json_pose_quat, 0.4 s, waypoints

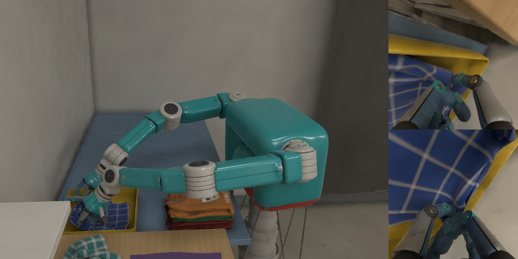R 725 -36 44, 63 11 -76, 75 -32 58, 0, tips 0 -4 120, -17 0 77, 0 10 123, 12 0 97. L 715 95 49, 58 -9 -81, 46 85 24, 1, tips 0 5 121, -17 0 79, 0 -9 123, -98 0 106. Base. Camera 607 1088 786, -24 -89 -38, -97 24 4
{"right": {"position": [0.725, -0.036, 0.044], "rotation": [0.154, 0.753, 0.562, 0.306], "gripper": 0.000, "thumb": [0.000, -0.004, 0.120], "index": [-0.017, 0.000, 0.077], "middle": [0.000, 0.010, 0.123], "ring": [0.012, 0.000, 0.097]}, "left": {"position": [0.715, 0.095, 0.049], "rotation": [0.308, 0.267, 0.912, 0.040], "gripper": 0.001, "thumb": [0.000, 0.005, 0.121], "index": [-0.017, 0.000, 0.079], "middle": [0.000, -0.009, 0.123], "ring": [-0.098, 0.000, 0.106]}, "base": [0.000, 0.000, 0.000]}

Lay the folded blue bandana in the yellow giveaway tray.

{"right": {"position": [0.726, -0.037, 0.041], "thumb": [0.000, 0.001, 0.116], "index": [-0.017, 0.000, 0.080], "middle": [0.000, 0.000, 0.118], "ring": [0.018, 0.000, 0.087]}, "left": {"gripper": 0.000, "thumb": [0.000, 0.000, 0.118], "middle": [0.000, -0.001, 0.119]}}
